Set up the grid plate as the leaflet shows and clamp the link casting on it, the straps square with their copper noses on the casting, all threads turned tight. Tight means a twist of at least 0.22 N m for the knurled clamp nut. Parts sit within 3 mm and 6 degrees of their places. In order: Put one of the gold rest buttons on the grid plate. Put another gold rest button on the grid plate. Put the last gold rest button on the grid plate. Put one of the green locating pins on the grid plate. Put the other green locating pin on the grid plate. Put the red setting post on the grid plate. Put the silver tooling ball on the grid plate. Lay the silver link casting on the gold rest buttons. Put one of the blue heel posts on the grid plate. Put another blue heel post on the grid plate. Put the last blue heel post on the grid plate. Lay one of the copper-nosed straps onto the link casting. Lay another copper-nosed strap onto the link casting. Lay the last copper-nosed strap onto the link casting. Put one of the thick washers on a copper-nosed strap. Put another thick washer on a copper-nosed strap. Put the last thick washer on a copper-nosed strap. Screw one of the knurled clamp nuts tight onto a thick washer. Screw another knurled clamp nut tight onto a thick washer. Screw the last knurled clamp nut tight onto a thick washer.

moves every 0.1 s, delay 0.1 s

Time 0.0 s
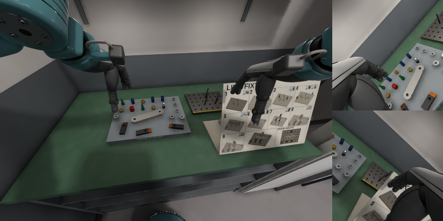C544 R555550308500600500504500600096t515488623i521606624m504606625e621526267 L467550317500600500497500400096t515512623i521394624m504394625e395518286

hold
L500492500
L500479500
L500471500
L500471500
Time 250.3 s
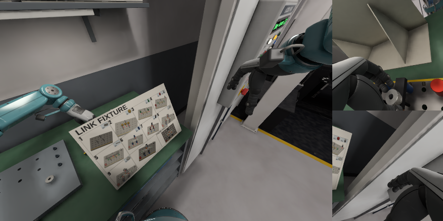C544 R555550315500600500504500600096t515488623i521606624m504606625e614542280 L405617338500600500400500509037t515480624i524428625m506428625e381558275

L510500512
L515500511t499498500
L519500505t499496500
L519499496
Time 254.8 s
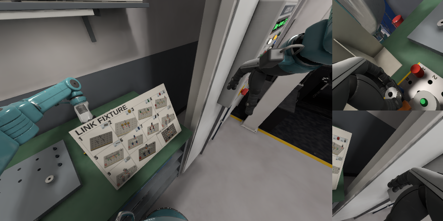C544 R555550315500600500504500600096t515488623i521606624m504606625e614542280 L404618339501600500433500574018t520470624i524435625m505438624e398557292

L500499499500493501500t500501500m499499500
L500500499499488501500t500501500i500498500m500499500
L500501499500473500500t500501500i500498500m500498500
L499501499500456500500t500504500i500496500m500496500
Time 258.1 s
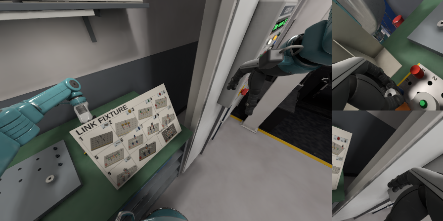C544 R555551315500600500504500600096t515488623i521606624m504606625e614542280 L404618338501600500433501575015t526467623i523437624m506438624e398558292

Lt500499500i500499500m499500500
Lt500501500m499499500
Lt498501500i499498500m499498500
Lt497502500i500498500m500498500
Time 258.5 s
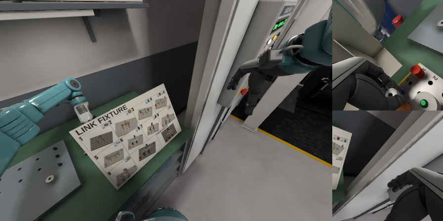C544 R555551315500600500504500600096t515488623i521606624m504606625e614542280 L405618338501600500434501575018t528469623i523435625m504437624e398558292

Lt497503500i500497500m500497500
Lt493510500i500492500m501491500
Lt490511501
Lt490509501i501496501m502494501
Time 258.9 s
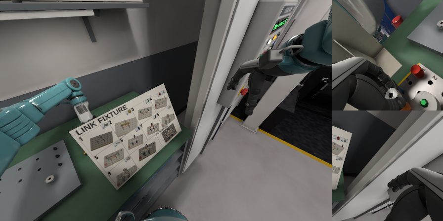C544 R555551315500600500504500600096t515488623i521606624m504606625e614542280 L405618339501600500434500575030t523475624i523429625m505431624e398558292

Lt494503501
L499492499e495493499
L499480498
L493480486500501500500t500499500
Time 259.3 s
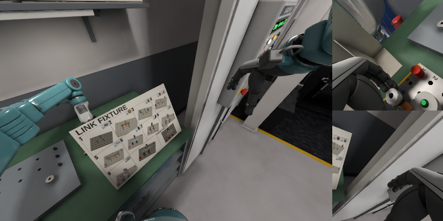C544 R555551315500600500504500600096t515488623i521606624m504606625e614542280 L404615338500600500434500575039t516481625i524427626m506427625e396555291

L486491467500503500500
L479502453500505500500
L478507448500505500500
L479509448499505499500
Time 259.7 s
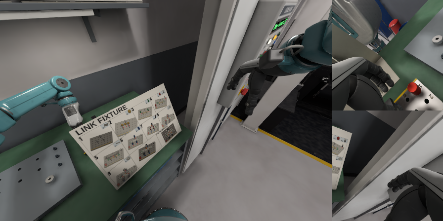C544 R555551315500600500503500600096t515488623i521606624m504606625e614542280 L398612324500600501438499578038t516480625i524427626m506427625e380555275

L479509449499505499500e472491456
L478510450499506500500e477488458
L478510450499506500500
L478511450499505499500
